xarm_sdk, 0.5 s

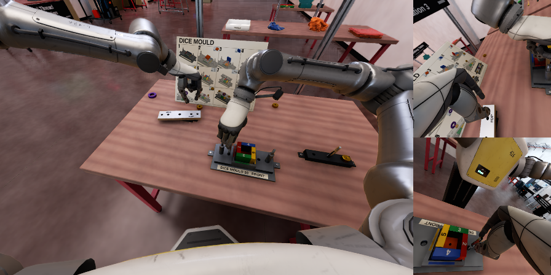R 416 -124 91, -3 2 -100, -75 66 3, 5, tips 16 35 134, 17 67 136, 7 46 76, -11 44 68. L 604 1 152, 0 0 -100, -40 91 0, 11, tips 15 -31 135, 16 -70 136, 7 -47 80, -11 -43 71. Base. Camera 133 -9 470, 64 -7 -77, -10 -99 0
right.set_servo_cartesian([416.5, -123.6, 91.3, 178.2, -0.3, -131.2])
right.set_gripper_position(40)
right.move_thumb(16.1, 35.3, 133.9)
right.move_index(16.8, 66.7, 135.5)
right.move_middle(7.2, 46.1, 75.8)
right.move_ring(-10.7, 44.2, 68.3)
left.set_servo_cartesian([604.0, 0.9, 152.4, 179.9, -0.1, -156.2])
left.set_gripper_position(90)
left.move_thumb(15.3, -31.3, 134.6)
left.move_index(16.2, -70.3, 135.9)
left.move_middle(6.8, -46.6, 79.8)
left.move_ring(-10.5, -43.4, 71.3)
base.move(0.0, 0.0, 0.0)

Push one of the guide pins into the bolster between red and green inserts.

right.set_servo_cartesian([412.8, -120.5, 112.5, 179.9, -0.2, -131.2])
right.set_gripper_position(0)
right.move_thumb(17.2, 39.3, 134.9)
right.move_index(17.9, 58.8, 135.7)
right.move_middle(6.7, 46.9, 80.6)
right.move_ring(-10.7, 43.7, 70.7)
left.set_servo_cartesian([604.0, 1.1, 152.4, 179.9, 0.0, -156.2])
left.set_gripper_position(86)
left.move_thumb(14.7, -31.5, 134.6)
left.move_index(16.0, -69.9, 135.8)
left.move_middle(6.7, -46.3, 79.7)
left.move_ring(-10.5, -43.4, 71.1)
